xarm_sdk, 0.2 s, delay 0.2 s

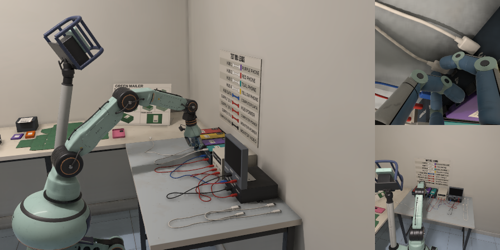R 609 165 26, 13 -2 -99, 99 1 13, 23, tips 0 28 102, 14 4 136, -14 5 136. Base. Camera 170 -1496 710, 22 93 -30, 97 -24 -2
arm.set_servo_cartesian([608.7, 165.3, 25.7, 172.5, 1.0, 90.5])
arm.set_gripper_position(136)
arm.move_thumb(0.0, 28.5, 101.5)
arm.move_index(13.8, 4.4, 135.7)
arm.move_middle(-14.1, 5.1, 136.4)
base.move(0.0, 0.0, 0.0)

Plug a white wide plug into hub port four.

arm.set_servo_cartesian([617.1, 164.9, 26.0, 168.7, 0.8, 90.2])
arm.set_gripper_position(44)
arm.move_thumb(0.0, 28.1, 101.1)
arm.move_index(4.6, 2.6, 130.8)
arm.move_middle(-4.6, 5.1, 131.8)
base.move(-0.2, 0.0, 0.0)
